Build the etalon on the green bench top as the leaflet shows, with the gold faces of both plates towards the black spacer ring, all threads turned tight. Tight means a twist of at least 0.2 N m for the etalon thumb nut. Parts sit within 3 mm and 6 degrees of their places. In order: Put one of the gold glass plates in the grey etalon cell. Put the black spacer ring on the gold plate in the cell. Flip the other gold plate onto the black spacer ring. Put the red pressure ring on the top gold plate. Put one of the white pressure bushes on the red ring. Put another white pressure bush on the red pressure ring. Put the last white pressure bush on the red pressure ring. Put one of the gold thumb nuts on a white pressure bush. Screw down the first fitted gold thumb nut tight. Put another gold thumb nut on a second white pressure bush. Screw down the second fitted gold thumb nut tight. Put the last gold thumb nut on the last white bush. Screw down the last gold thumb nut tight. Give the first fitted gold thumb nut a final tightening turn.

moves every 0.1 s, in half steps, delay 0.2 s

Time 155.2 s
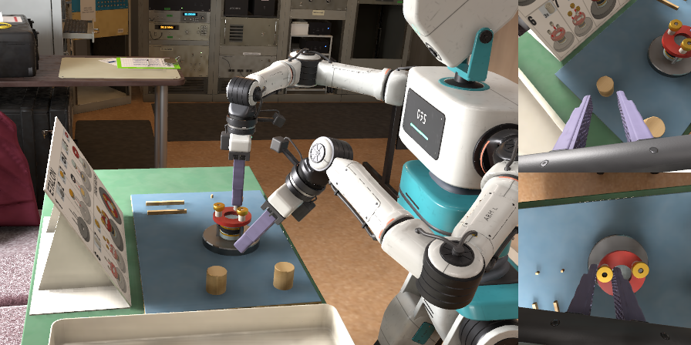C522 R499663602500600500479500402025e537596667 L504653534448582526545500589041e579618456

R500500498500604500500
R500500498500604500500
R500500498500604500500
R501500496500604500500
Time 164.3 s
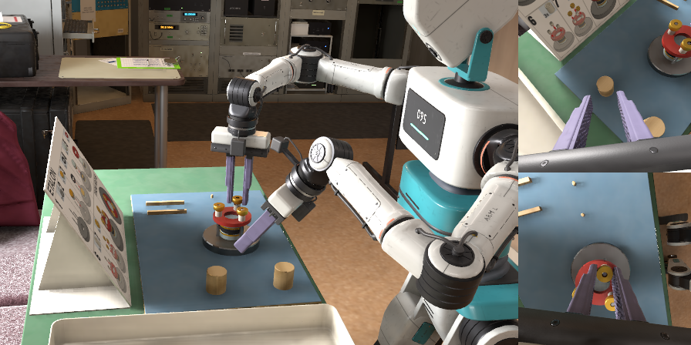C522 R499663602500600500598500481026e537592667 L505653534448582526545500589041e579618456

hold
R500500500500492500500
R500500500500454500500
R500500500500414500500
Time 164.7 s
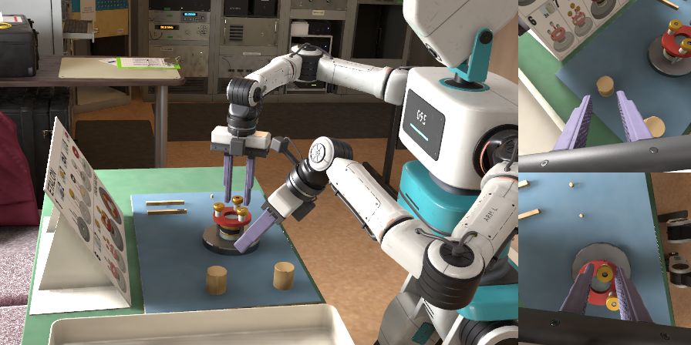C522 R499663602500600499598500483036e537592667 L504653534448582526545500589041e579618456

R500502500500396500500
R500502500500394500500
R500500500500394500500
R500498500500392502500
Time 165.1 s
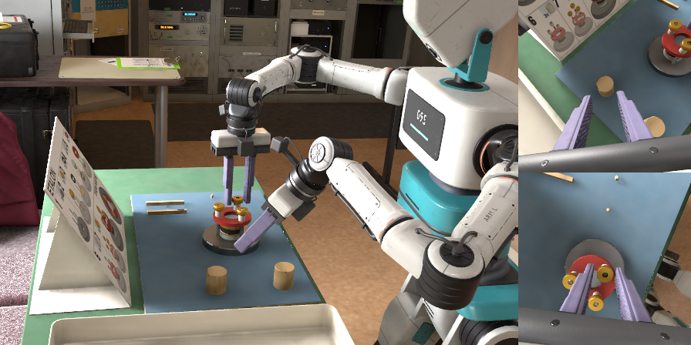C522 R499663602500600499585500553036e537593667 L504653534448582526545500589041e579618456

R500500500500392502500e500496500
R500500500500394500500
R500500500500394500500
R500500500500394500500
